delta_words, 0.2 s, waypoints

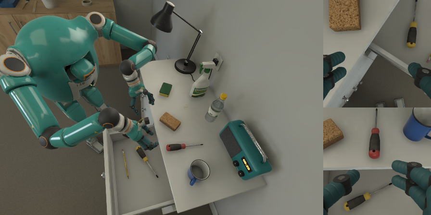R 16 649 297, 67 75 3, 23 -17 -96, 43, tips 0 -33 145, 12 28 146, -12 28 146. L -34 697 504, 34 89 -29, -70 4 -71, 85, tips 0 52 145, 12 -51 147, -12 -51 146. Camera 1625, 7 81 59, 100 -9 0

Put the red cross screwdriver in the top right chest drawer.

R right 46 down 22 away 8 cw 3 tipleft 7 open 4t500500501i500504501m500504501 L away 3 tipaway 0 close 1t500500500i500500500m500500500
